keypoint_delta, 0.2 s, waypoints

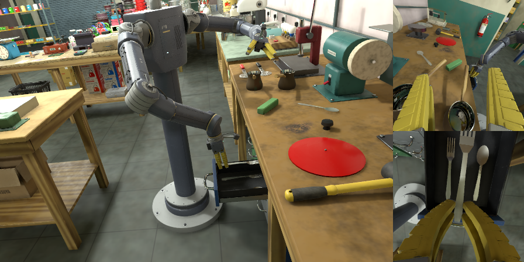R 39 765 1075, 16 99 0, -2 0 -100, 13. L 307 354 1467, -12 30 -95, -95 -32 2, 110. Camera 885, -6 46 88, 99 12 0

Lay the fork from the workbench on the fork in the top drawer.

R510502501502500494502500504 L500500500
